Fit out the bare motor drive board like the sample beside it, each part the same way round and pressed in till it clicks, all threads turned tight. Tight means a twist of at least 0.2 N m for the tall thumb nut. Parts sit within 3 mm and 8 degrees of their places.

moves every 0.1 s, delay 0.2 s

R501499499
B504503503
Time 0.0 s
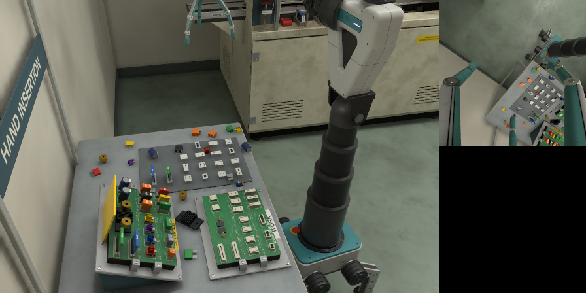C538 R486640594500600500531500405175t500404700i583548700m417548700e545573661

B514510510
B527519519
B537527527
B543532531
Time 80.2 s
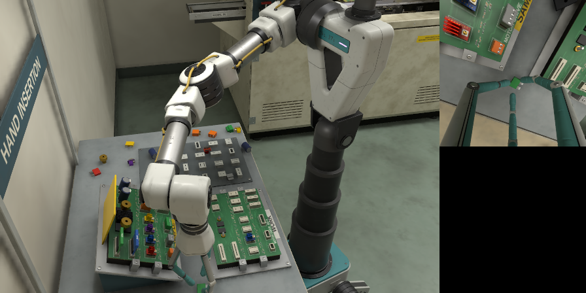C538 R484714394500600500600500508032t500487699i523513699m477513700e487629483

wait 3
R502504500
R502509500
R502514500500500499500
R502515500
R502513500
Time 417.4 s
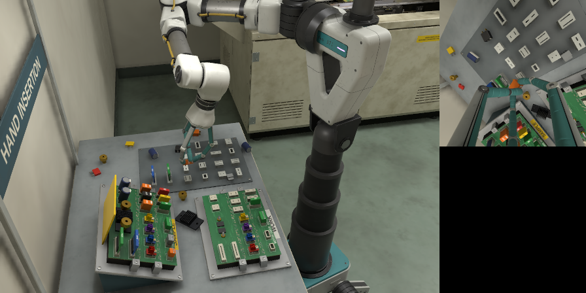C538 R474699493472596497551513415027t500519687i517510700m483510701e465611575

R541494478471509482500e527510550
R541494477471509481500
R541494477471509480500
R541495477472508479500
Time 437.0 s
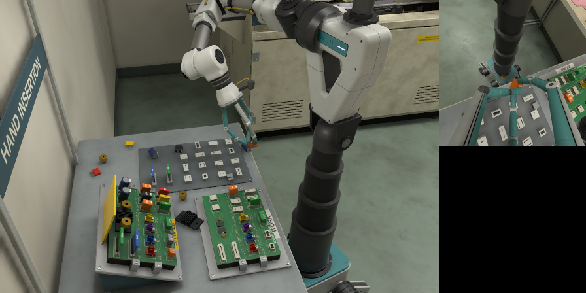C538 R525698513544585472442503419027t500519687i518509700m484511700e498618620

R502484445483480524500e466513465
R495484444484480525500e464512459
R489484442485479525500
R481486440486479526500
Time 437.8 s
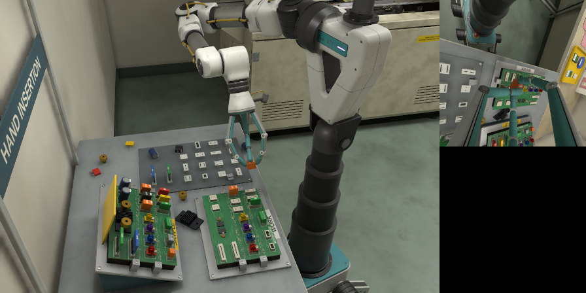C538 R519689476515587453496453412027t500519687i518509700m484511700e475626593

R484540462
R495542473
R501537482
R503524489
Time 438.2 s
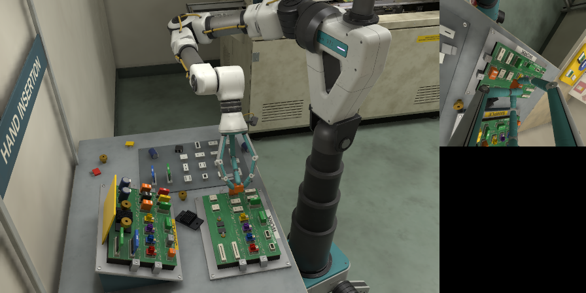C538 R510698460508586449513448415027t500519687i518509700m484511700e470631579

R502512494
hold
R501500499
hold
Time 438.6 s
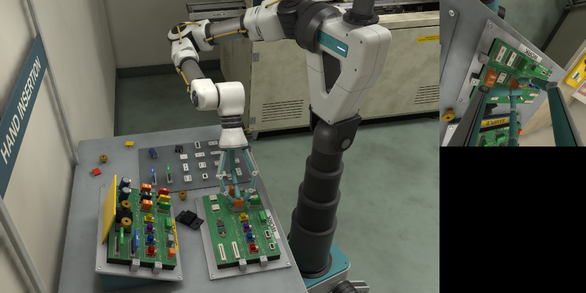C538 R510706456507585449513448416027t500519687i518509700m484511700e470637575

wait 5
R501501500499500500500
R501502500
R501503500
R502503500499499500500
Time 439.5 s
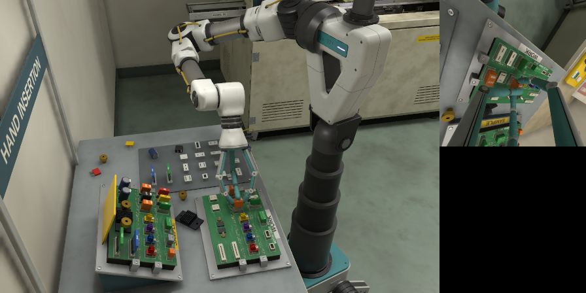C538 R510707456507585448513448416027t500519687i518509700m484511700e470637575

hold
R502502500
R502501499500500500500
R502501499
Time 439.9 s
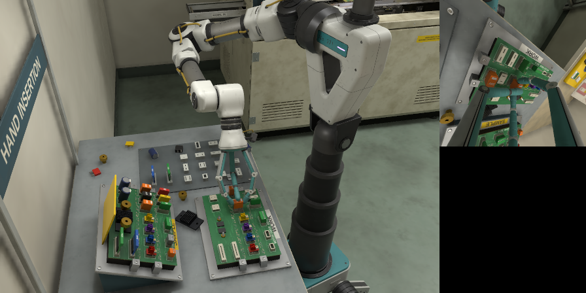C538 R510708456507585447513447416027t500519687i518509700m484511700e471638576

R502501498
R502502499
R501503499
R501504499
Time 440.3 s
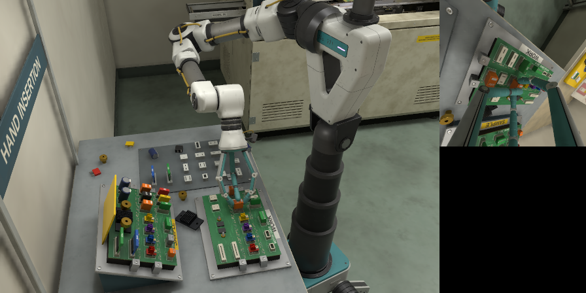C538 R510708456508585447513447416027t500519687i518509700m484512700e471638576

R501504500
R501505500
R501506501
R501506500
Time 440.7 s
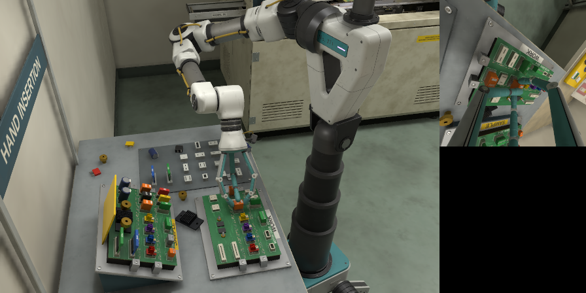C538 R510709456508584447513446417028t500519687i518511700m484513700e471639576

hold
R501505500t500498501
Rt500496501
Rt500494502
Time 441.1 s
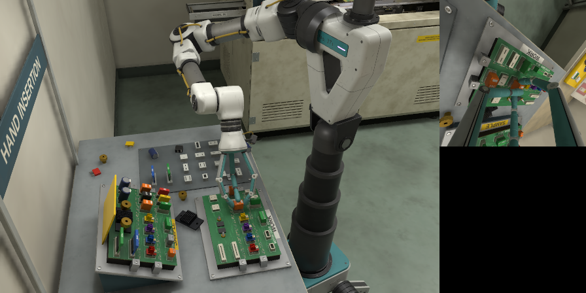C538 R510709456508584447513446417030t500521686i518512700m484514700e471639576

Rt500493503
Rt500493504i490497498
Ri506504500m494504500
Rt500495504
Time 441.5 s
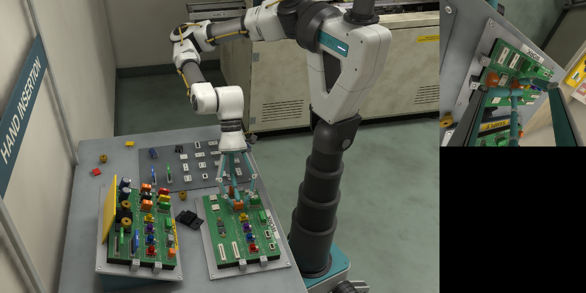C538 R510709456508584446513446417029t500520686i518512700m484514700e471639576

Rt500496504m494504500
Rt500496504
Rt500494504i499499500m501499500
Rt500491505
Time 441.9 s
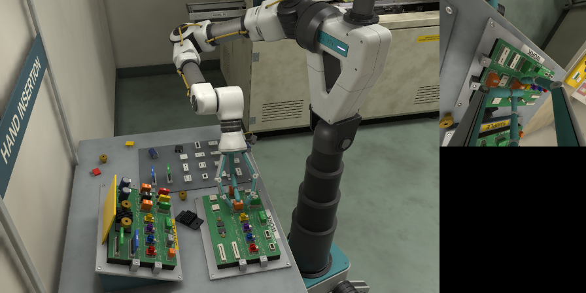C538 R510710456508584447513446417040t500522685i523515700m478517700e471639576

Rt500490506i498499500
Rm501499500
Rt500490506
Rt500490506
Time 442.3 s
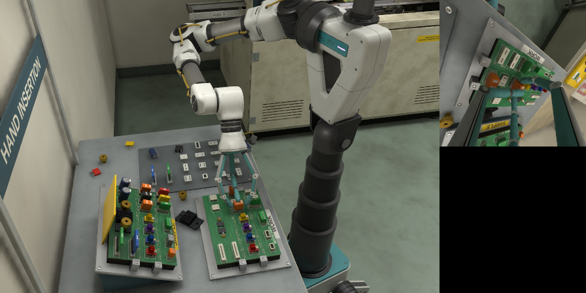C538 R510710456508584447513446417037t500522685i522514700m479516700e471639576

hold
Rt500490506
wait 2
R502505500t500487508
R501506501t500485509
R501508501t500483510
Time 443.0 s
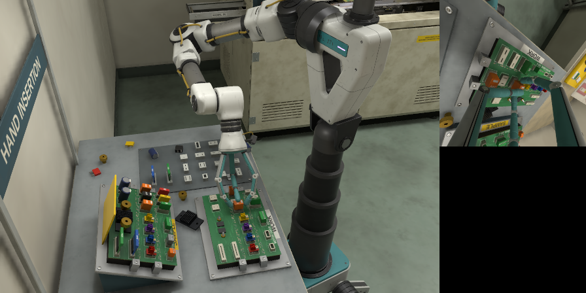C538 R510710456508584447513446417036t500521685i522514700m480516700e471639576

R501509501t500482511
Rt500481511
R501508500t500479511
Rt500478511
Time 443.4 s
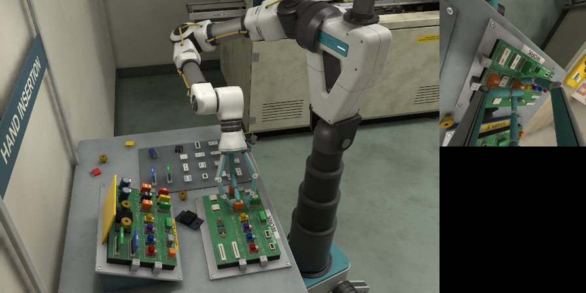C538 R510710457508584446513446417036t500521686i522514700m480516700e472639577

Rt500477512
Rt500477512
hold
Rt500477512
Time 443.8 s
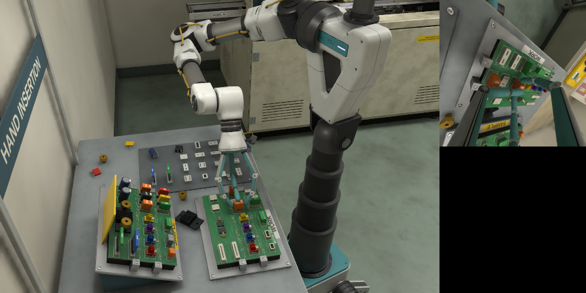C538 R510710457508584446513445417035t500520686i522514700m480516700e472639577

R501510499
R501511499
R501512500
R501512500
R501512499t500477512
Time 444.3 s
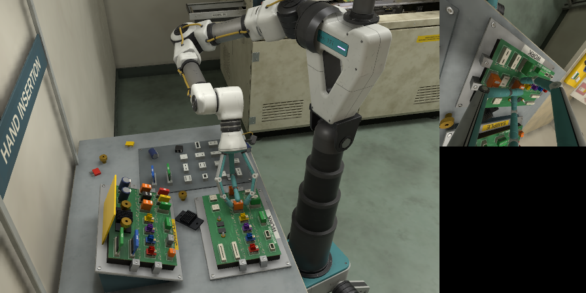C538 R510710457508584446513445417036t500521686i522514700m480516700e472639578

hold
Rt500477512
hold
Rt500477512
Rt500477512
hold
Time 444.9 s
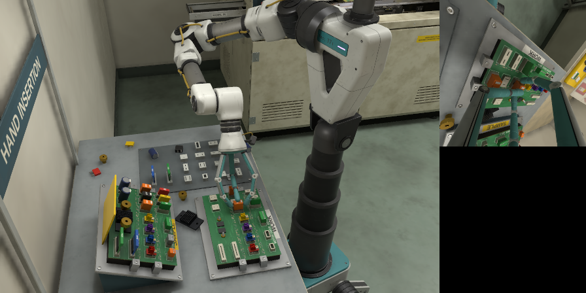C538 R509711457508583445513445418036t500522685i522514700m480516700e472639578

Rt500477512
hold
Rt500477512
hold
Rt500479511
Rt500480511
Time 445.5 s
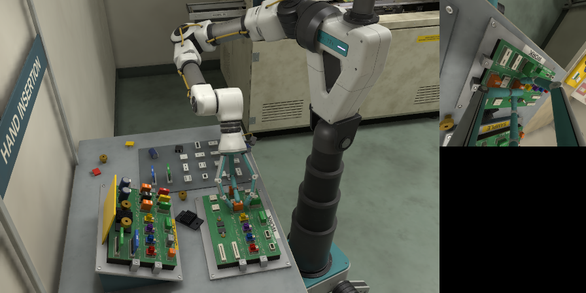C538 R510711457508584446513445417035t500520685i522514700m480516700e472640577

Rt500481511
hold
R502509498t500481511
R502510497t500482511
R502510496
R501510496t500481511
Rt500480511
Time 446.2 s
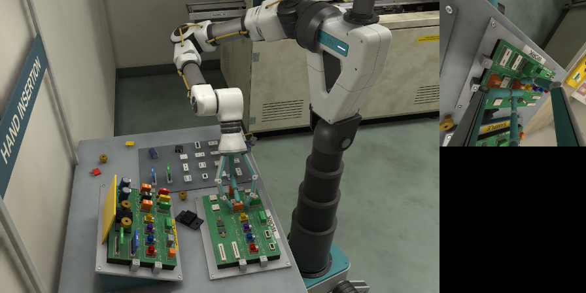C538 R510711457508584446513445417036t500521685i522514700m480516700e472640577

Rt500479511
hold
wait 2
Rt500480511
Rt500481511
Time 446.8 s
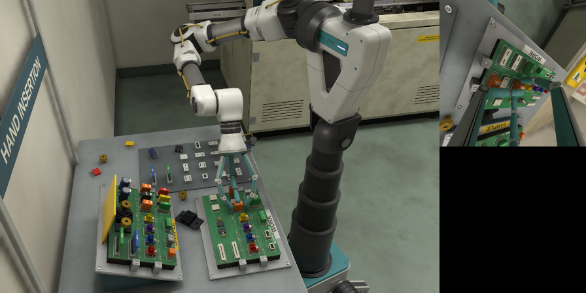C538 R510711457508584446513445417036t500521684i522514700m480516700e472640577

Rt500482511
hold
Rt500483510
hold
Rt500484510
hold
R501510497t500485510
R501511497
R501512497t500485510
Ri500499500
Rt500483511i501498500
Rt500481511i502497501
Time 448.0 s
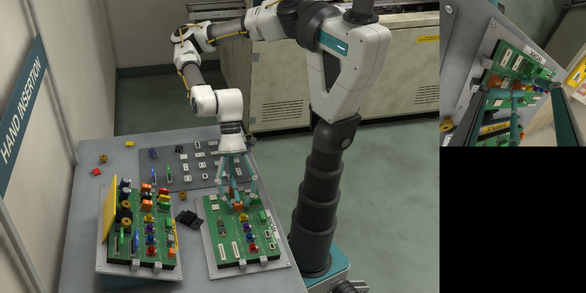C538 R510712457508584446513445417037t500523683i521515700m480516700e472640577

Rt500479512i503496501
Rt500478512i504496501
Rt500477512i505497501
Ri506498500
Rt500479512i507499500
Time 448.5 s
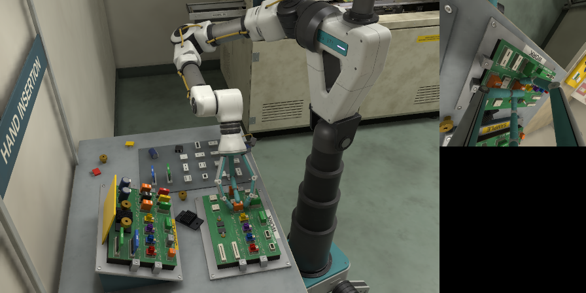C538 R510712457508583446513445418036t500523683i520513701m480516700e472640577

Rt500481511i508500500
Rt500482511i509501500
Rt500484511i510502500
Rt500485510i511503501
Rt500486510i512504502
Rt500486510i512503504
Rt500487510i511502504
R502505497t500486510i511500504
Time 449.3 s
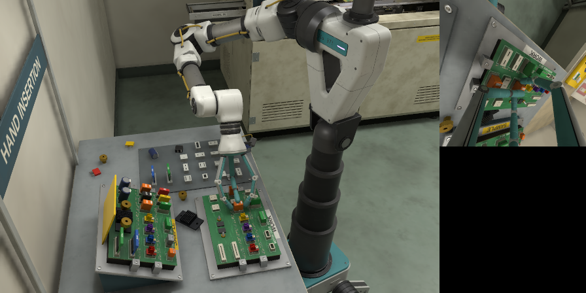C538 R510712457508584446513445417037t500523682i521514699m480516700e472640577

R502497497i511497503
R502484497504500501500t500485511i511495502
R501469499507500502500t500484510i510494499e489480488
R501455501511500502500t500486509i506496497e483470478
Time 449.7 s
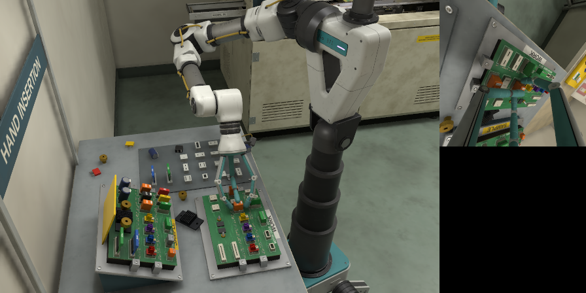C538 R510711457508584446513445417037t500522684i522515702m480516700e472640577

R501443502515500503500t500498502i498501496
R502442502516500502500t500509495i493503498m499499500
R502448501514500502500t500512493i494503500m498498500
R502462501511500501500t500509494i496502500
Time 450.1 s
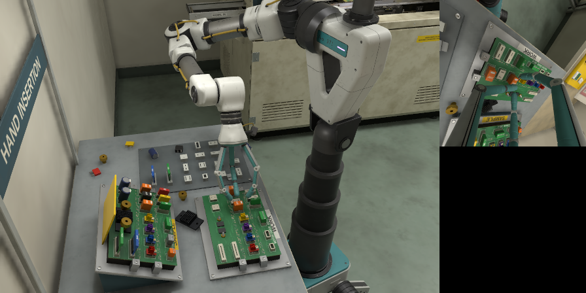C538 R509700457507589454514454412030t500506695i530510700m480516700e467633570

hold
Rm499499499
R501496500
hold
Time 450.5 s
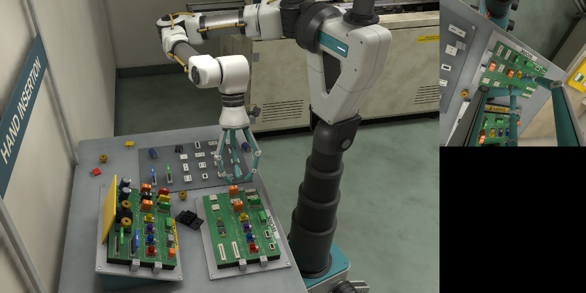C538 R509687458505594466514466407035t500519687i523513699m478514700e463623559

hold
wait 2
R501500500501502500500
R499501500501504499500
R497502501501507498500
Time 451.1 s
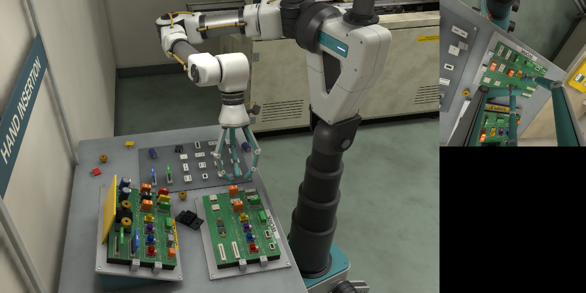C538 R509686458505594467514467407035t500519687i523514699m477513699e462623559

R495502501502510497500e501499506
R494502502502514496500e501496506
R492503502503517496500e500496506
R490504503503519495500e501496508
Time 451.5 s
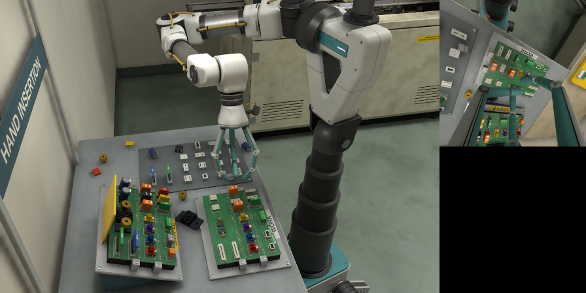C538 R508687459505595468508468406035t500519687i523514699m477513699e463623559

R488504504503522494500e501495510
R486504505503525493500e502494510
R485505506504528493500e501494511
R483506507504531492500e502495512
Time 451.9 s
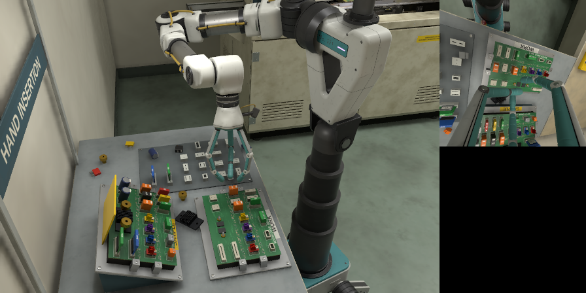C538 R504688460504595470487471405035t500519687i523514699m477513699e463622560

R481506507505534492500e501494511
R480506508505537491500e502495511
R478507509505539491500e502493511
R477507510505542491500e502494514
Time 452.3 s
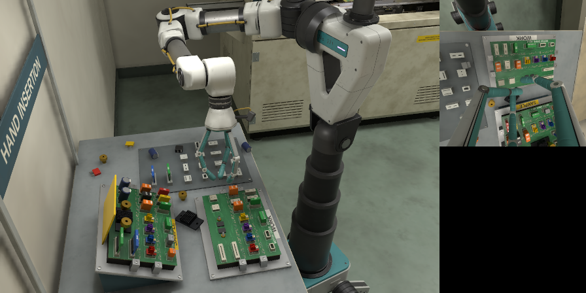C538 R499690462503596474455478414035t500519687i523514699m477513699e463620563

R475507511505544491500e502492514
R474507513505546491500e503493514
R473507514505549491500e503492515
R472507515504551491500e504493516
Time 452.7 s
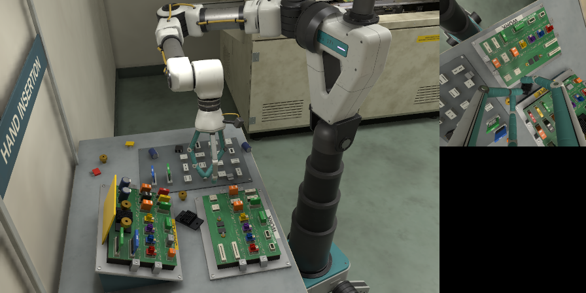C538 R492692465502597477423487437035t500519687i523514699m477513699e463618566

R471507516504553491500e504492516
R470507517505555492500e503491516
R469507519505556492500e504492516
R469506520505558492500e504492515
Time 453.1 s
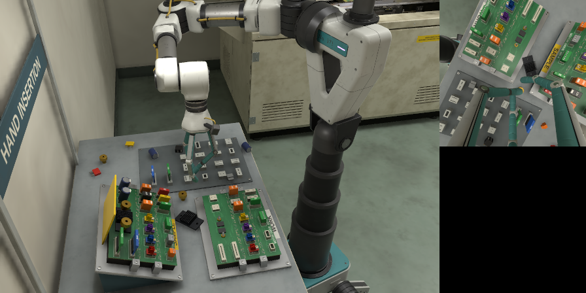C538 R482695471501598482400500493035t500519687i523514699m477513699e464615570

R468506522504559493500e505492516
R467506523504560493500e505492515
R468505524504561494500e505491515
R468505525504562494500e506493517
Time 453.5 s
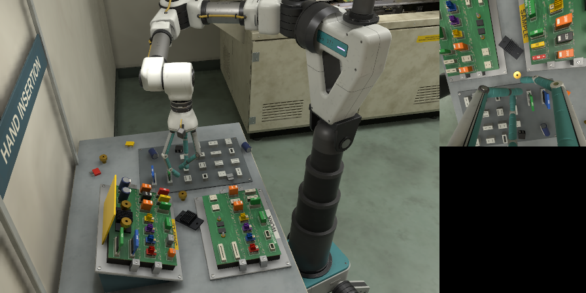C538 R471698477501599487416508553035t500519687i523514699m477513699e465612574

R468504526504563495500e506493517
R468504528503563495500e507493517
R468504528503563496500e506492515
R468503529503563496500e507493517
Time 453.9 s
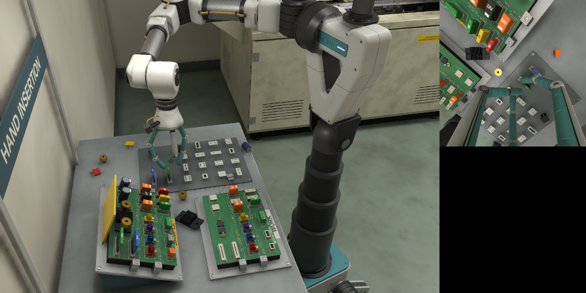C538 R460700485501600491469509595035t500519687i523514699m477513699e466610578

R469503530503563496500e507495516
R470502531503563497500e507495515
R471502532503562497500e507493515
R473502532503561498500e507495514
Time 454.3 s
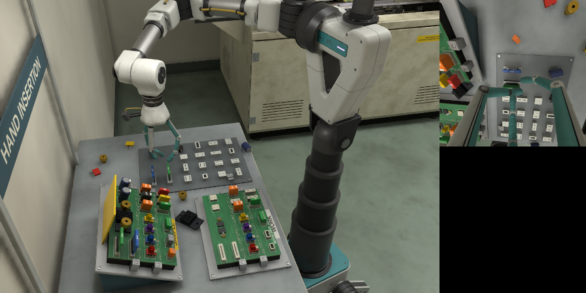C538 R449701495501600494537505593035t500519687i523514699m477513699e468607583

R474501532502560498500e507495514
R474501532502559499500e508496515
R476501532502558499500e507496513
R477500532502557499500e507496513
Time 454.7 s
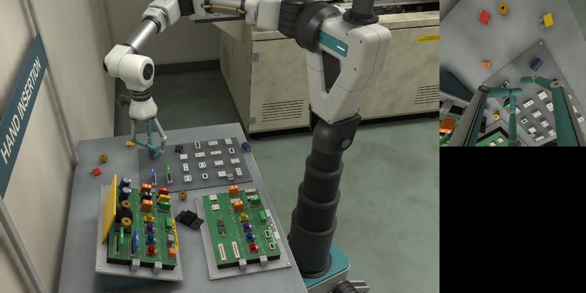C538 R440702505501600497587501549035t500519687i523514699m477513699e470605588

R479500532502555499500e506496512
R479500531501553499500e507497513
R481499531501551499500e508498512
R483499530501549500500e508498512
